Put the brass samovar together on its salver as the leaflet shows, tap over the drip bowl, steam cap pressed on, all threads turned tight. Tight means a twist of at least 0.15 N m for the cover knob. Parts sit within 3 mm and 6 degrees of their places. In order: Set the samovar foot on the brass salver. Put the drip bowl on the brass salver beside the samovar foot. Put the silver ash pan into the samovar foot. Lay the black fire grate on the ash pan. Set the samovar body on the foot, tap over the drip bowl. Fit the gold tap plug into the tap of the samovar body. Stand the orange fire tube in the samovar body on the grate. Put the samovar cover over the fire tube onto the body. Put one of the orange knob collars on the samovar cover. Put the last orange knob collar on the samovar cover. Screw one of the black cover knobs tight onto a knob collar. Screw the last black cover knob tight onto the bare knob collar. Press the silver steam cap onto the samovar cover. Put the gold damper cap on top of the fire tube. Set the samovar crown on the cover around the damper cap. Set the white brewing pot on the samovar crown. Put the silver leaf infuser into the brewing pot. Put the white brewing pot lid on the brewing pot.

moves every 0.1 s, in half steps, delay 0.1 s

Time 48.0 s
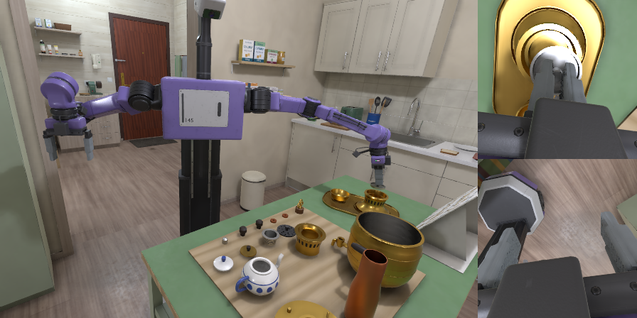C520 R370577440500600500402500481094e334554508 L663612502521597487450499413012e590539563

L504532504
L500518502
hold
L500502500
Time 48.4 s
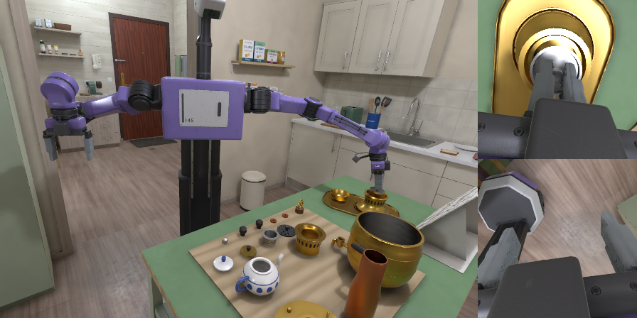C520 R370577440500600500402500481094e334554508 L663616503521597487450499413012e591539562

hold
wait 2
L500512500
L500526500502500498500
L500542500
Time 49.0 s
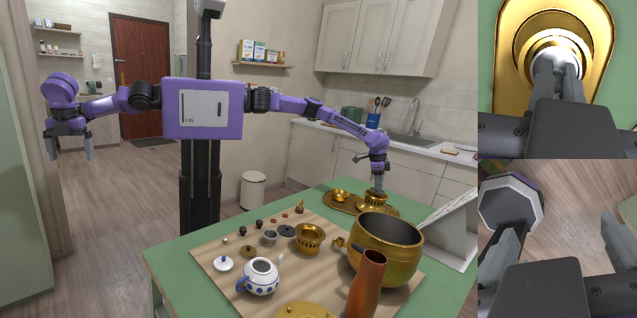C520 R370577440500600500402500481094e334554508 L663619502521597488450500413012e591539561

L500548500
L500548502
L500542500
L500530500e503504488
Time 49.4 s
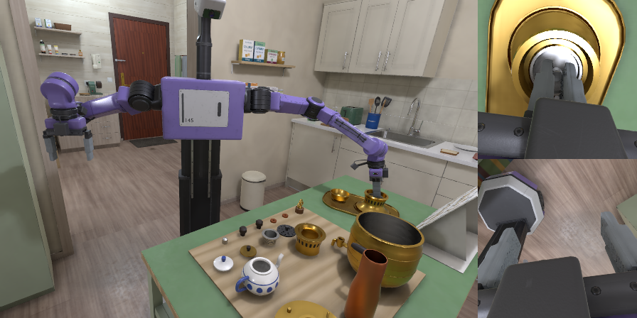C520 R370577440500600500402500481094e334554508 L664626503522597488450501413012e593539558

L500520500e500506494
hold
hold
hold
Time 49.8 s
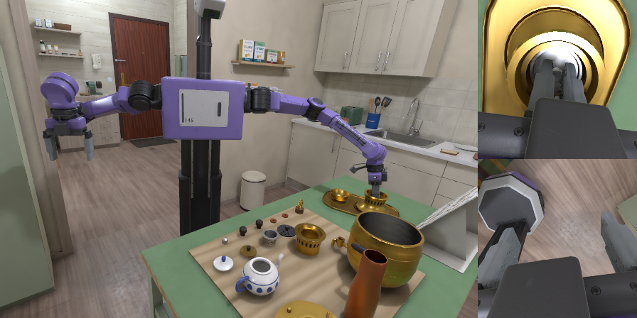C520 R370577440500600500402500481094e334554508 L664629503522597488450500413012e593540557

L498500500500500500512
hold
hold
L500500500
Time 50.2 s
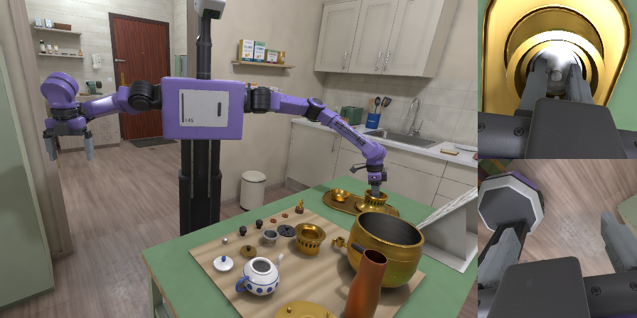C520 R370577440500600500402500481094e334554508 L663629502522597488450500413024e593540557

L500498500
L500484500
L500464500
L498434498
L490412495
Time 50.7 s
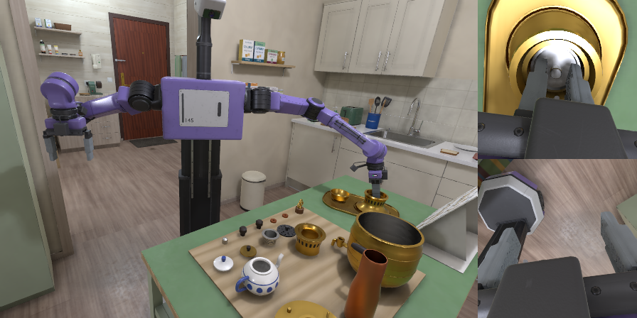C520 R370577440500600500402500481094e334554508 L663624502522597488450500413024e592540560

L469406486500502502500
L444420474502506502500
L415454460504512504500
L393486448506516506505
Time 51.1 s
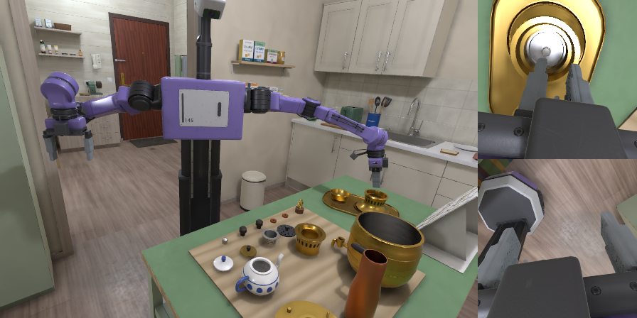C520 R370577440500600500402500481094e334554508 L656610499521597488447500415024e589539566

L380508443505518508500
L376518441505520508500
L374520441505520508500
L374520441505520508500e507500486
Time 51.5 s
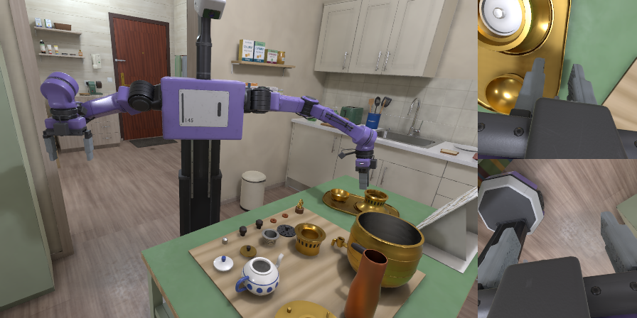C520 R370577440500600500402500481094e334554508 L635612489516598489438501421029e588538567

L374520441505520508500
L376520441505520508500
L376522441505520508500
L376520443505518508500
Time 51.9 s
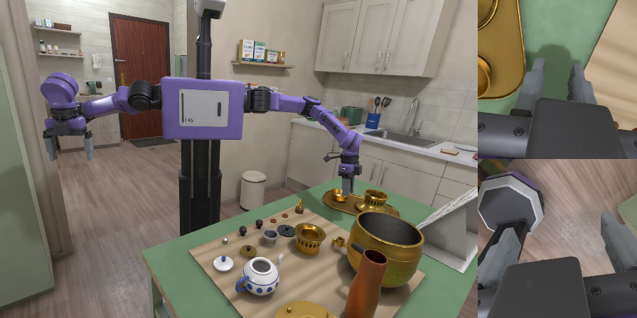C520 R370577440500600500402500481094e334554508 L614615479511599491430501429029e591537563

L376520443505518508500
L376518443506518506500
L378520443506520506500
L378518443506520506500
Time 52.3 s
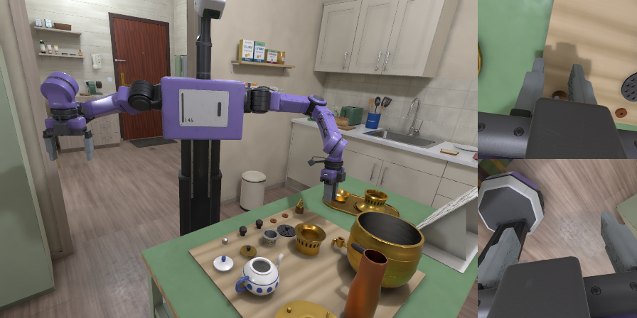C520 R370577440500600500402500481094e334554508 L593618470506600493422501437029e595536552

L378518443506520506500
L378518445508518507500
L378518445508518507500
L382520445506518506500
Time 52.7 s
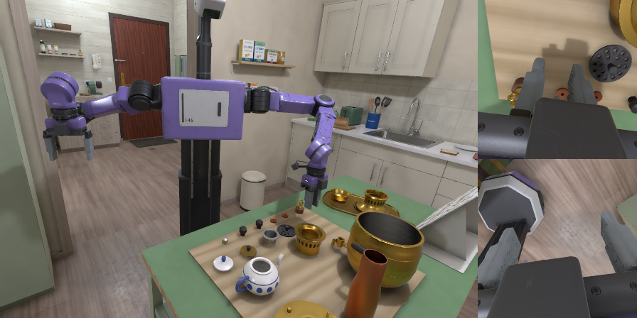C520 R370577440500600500402500481094e334554508 L572621460502600497416501446029e597534534

L397526452504516504500
L417534462504512504500
L444540474502508502500
L465540483
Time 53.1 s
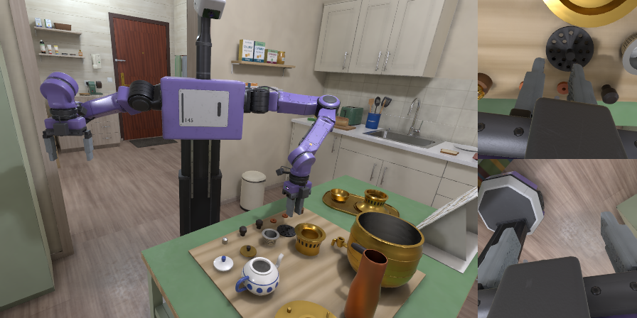C520 R370577440500600500402500481094e334554508 L556627453500600500412500453029e595533517

L483532491
L492522497
L498512498
hold
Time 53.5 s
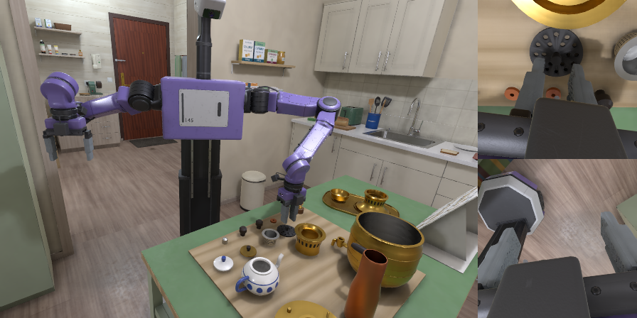C520 R370577440500600500402500481094e334554508 L554631452500600500411500454029e594534513

hold
hold
L502512502
L502526504
L502540504
